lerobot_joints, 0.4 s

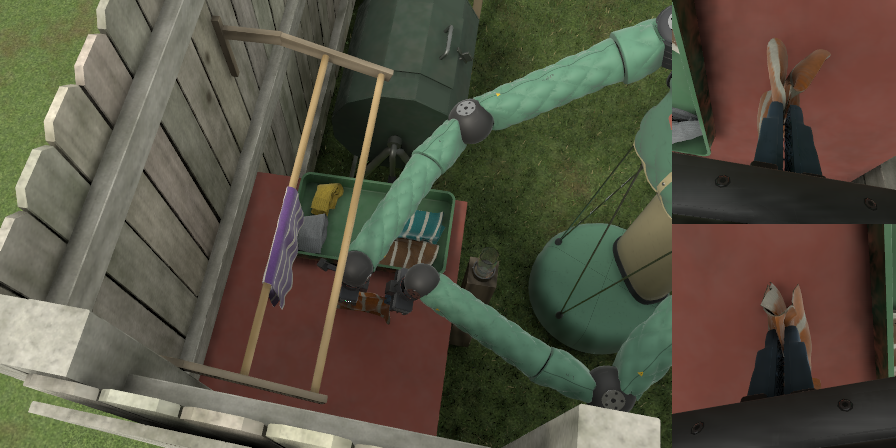R joints 74 3 -77 47 -118 84 67, 1025 74 147, 13 -6 -99, -40 -91 0, 3. L joints 55 31 -57 90 50 -79 24, 921 121 153, 36 -16 -92, 40 92 0, 4. Torso joints 848. Base. Camera 1044 626 1820, -2 -42 -91, -97 21 -8
{"right_j1.pos": 74.2, "right_j2.pos": 2.5, "right_j3.pos": -77.0, "right_j4.pos": 46.9, "right_j5.pos": -117.7, "right_j6.pos": 84.2, "right_j7.pos": 67.3, "right_grip.pos": 3, "left_j1.pos": 54.8, "left_j2.pos": 31.0, "left_j3.pos": -57.3, "left_j4.pos": 90.2, "left_j5.pos": 50.1, "left_j6.pos": -79.3, "left_j7.pos": 23.8, "left_grip.pos": 4, "t1.pos": 848.1, "forward.pos": 0.0, "left.pos": 0.0, "turn_left.pos": 0.0}

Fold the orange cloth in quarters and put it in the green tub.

{"right_j1.pos": 73.8, "right_j2.pos": 5.1, "right_j3.pos": -77.0, "right_j4.pos": 44.5, "right_j5.pos": -118.3, "right_j6.pos": 79.1, "right_j7.pos": 63.5, "right_grip.pos": 0, "left_j1.pos": 56.1, "left_j2.pos": 24.7, "left_j3.pos": -59.2, "left_j4.pos": 83.8, "left_j5.pos": 45.0, "left_j6.pos": -77.0, "left_j7.pos": 24.5, "left_grip.pos": 0, "t1.pos": 848.0, "forward.pos": 0.0, "left.pos": 0.1, "turn_left.pos": 0.0}
